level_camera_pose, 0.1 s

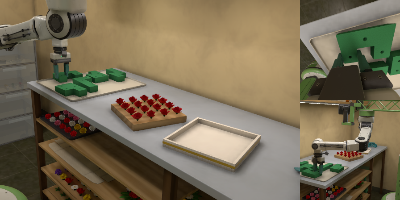R -459 443 1599, 0 100 0, 78 0 63, 44. Base. Camera 484, 1 33 94, 100 -4 0
R385611650500600500578500563044 B500500500

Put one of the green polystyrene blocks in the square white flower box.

R385605650500600500578500563041
